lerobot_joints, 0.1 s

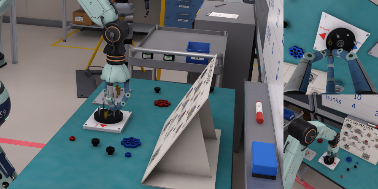R joints -2 28 103 0 40 -84, 480 19 73, 0 0 -100, 7 100 0, 7, tips 0 -12 146, 10 6 146, -10 5 147. Torso joints 262. Base. Camera 957 -1376 656, -25 90 -34, 96 28 5
{"j1.pos": -2.0, "j2.pos": 28.4, "j3.pos": 102.6, "j4.pos": -0.1, "j5.pos": 40.3, "j6.pos": -84.1, "grip.pos": 5, "thumb_x.pos": 0.0, "thumb_y.pos": -11.9, "thumb_z.pos": 146.3, "index_x.pos": 9.9, "index_y.pos": 5.9, "index_z.pos": 146.1, "middle_x.pos": -9.9, "middle_y.pos": 5.2, "middle_z.pos": 146.7, "t1.pos": 262.0, "forward.pos": 0.0, "left.pos": 0.0, "turn_left.pos": 0.0}

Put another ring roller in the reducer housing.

{"j1.pos": -2.0, "j2.pos": 28.9, "j3.pos": 102.8, "j4.pos": -0.1, "j5.pos": 39.5, "j6.pos": -84.2, "grip.pos": 0, "thumb_x.pos": 0.0, "thumb_y.pos": -4.7, "thumb_z.pos": 143.0, "index_x.pos": 1.9, "index_y.pos": 0.9, "index_z.pos": 141.1, "middle_x.pos": 0.7, "middle_y.pos": -1.0, "middle_z.pos": 141.1, "t1.pos": 262.0, "forward.pos": 0.0, "left.pos": 0.0, "turn_left.pos": 0.0}
